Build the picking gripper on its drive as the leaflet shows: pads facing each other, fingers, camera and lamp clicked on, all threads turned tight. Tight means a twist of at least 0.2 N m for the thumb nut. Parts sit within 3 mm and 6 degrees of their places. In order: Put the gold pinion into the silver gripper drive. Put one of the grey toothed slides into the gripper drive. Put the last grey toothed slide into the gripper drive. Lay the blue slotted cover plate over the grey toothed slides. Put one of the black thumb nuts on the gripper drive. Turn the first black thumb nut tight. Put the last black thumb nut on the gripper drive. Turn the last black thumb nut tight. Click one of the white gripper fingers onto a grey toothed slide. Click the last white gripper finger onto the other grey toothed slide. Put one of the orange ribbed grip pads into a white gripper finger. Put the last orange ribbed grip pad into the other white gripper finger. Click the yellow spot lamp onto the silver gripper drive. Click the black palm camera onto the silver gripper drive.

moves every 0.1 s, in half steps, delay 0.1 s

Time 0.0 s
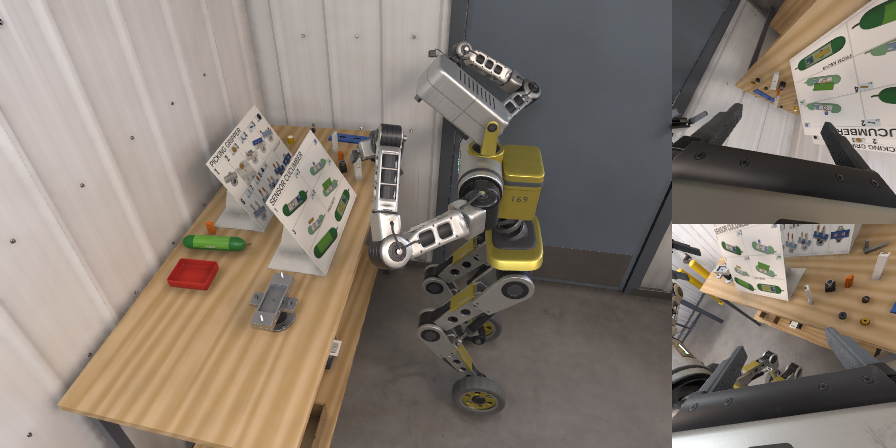C539 R569691650436562454461525588110e663696663 L515685556483567572403503474110e520699466

hold
R500496500 L500496500
R500484500e500484500 L500484500e500484500
R500468500e500468500 L500468500e500468500
R500456500e498458502 L500456500e498458502
R500448500e497454505 L500448500e499450504
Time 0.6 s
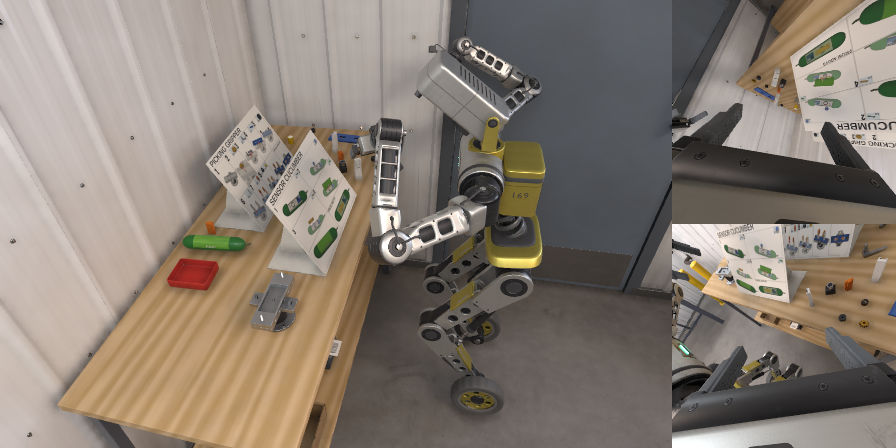C539 R569684650436562454461525588110e663690664 L515678556483567572403503474110e519693467

R500450500e498454502 L500450500e498452502
R500456500e500456500 L500456500e500456500
R500458500e500458500 L500458500e500458500
R500460500e502458498 L500460500e502458498
R500464500e502464498 L500466500e500464498
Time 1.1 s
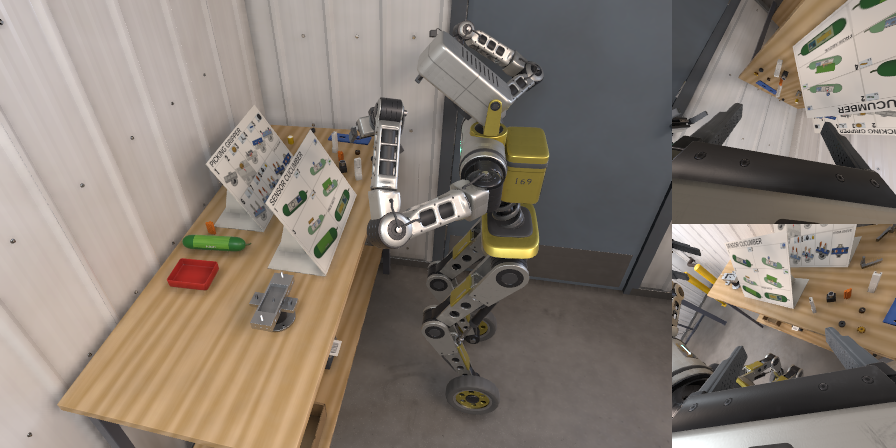C539 R569671650437562454461525588110e662677664 L515665556483567572403503474110e519680467

R500466500e500468500 L500468500e500468500
R500470500e500470500 L500470500e500470500
R500478500e504472497 L500476500e502474498
R500490500e505480495 L500488500e501482496
hold
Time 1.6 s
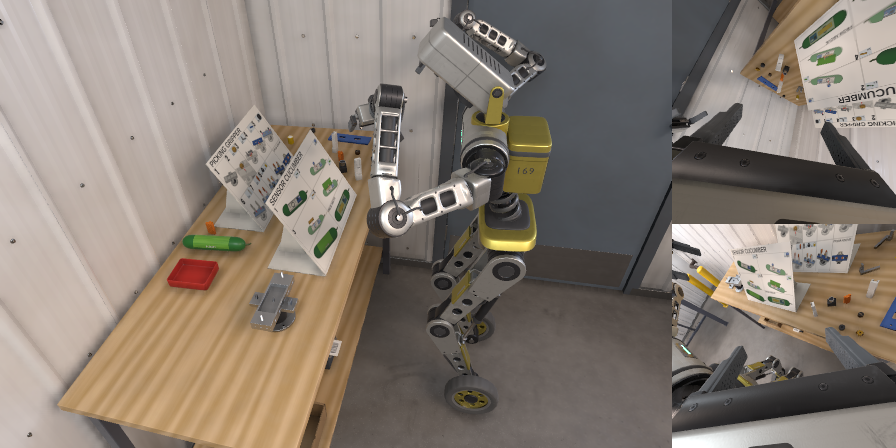C539 R569664650436562454461525588110e663670663 L515658556483567572403503474110e520673466

hold
hold
hold
L497500505496498499460
L493500507491494496460
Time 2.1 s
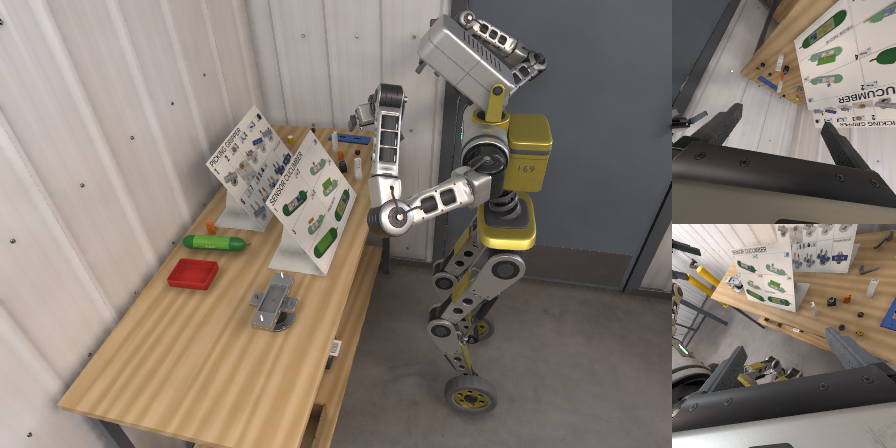C539 R569664650436562454461525588110e663670663 L515659556483568571404503473106e519673467

L487500515484488493460
L482502520478482490471
L480502524474478491500
L479502525472478491500
L479502525472478491500e496438550
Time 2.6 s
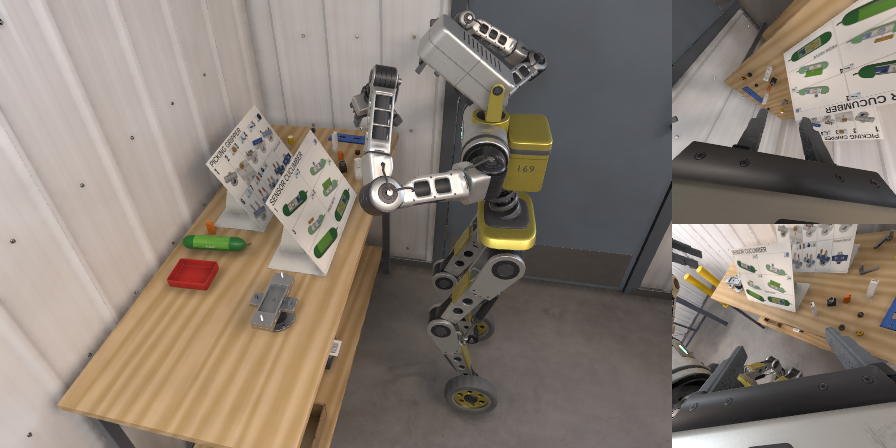C539 R569664650436562454461525588110e663670663 L510659562479583551410504457046e515661480

L479500525474476493500e506428540
L480500522474476495500e510432541
L482500520477478497500e512440540
L485500515484484499500e511456533
L489498508490490500500e508472521
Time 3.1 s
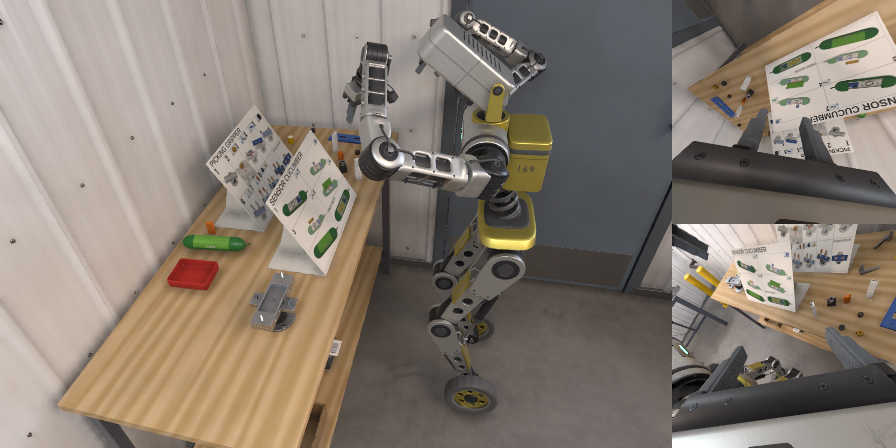C539 R569664650436562454461525588110e663670663 L505659567476593528420497440046e517647489

Le504486509
L500500502498498500500
L500500500
hold
hold
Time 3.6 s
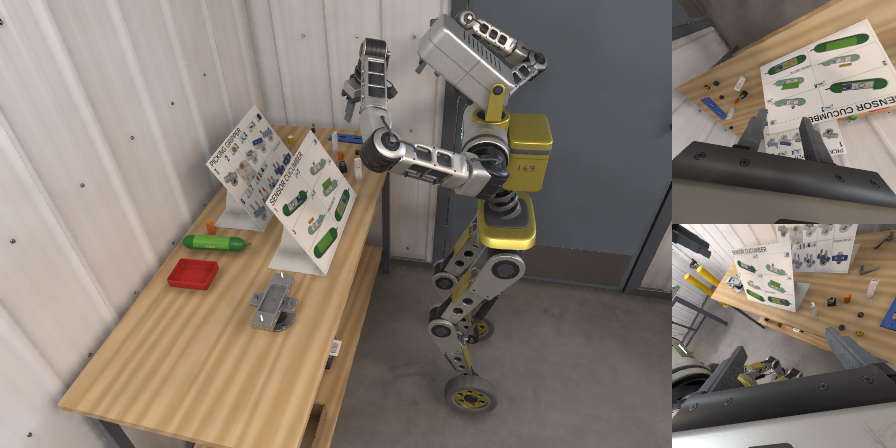C539 R569664650436562454461525588110e663669663 L504659568475594524422495437046e518643492

hold
B504500500
B516500500
B532500500
B545500500
B550500499
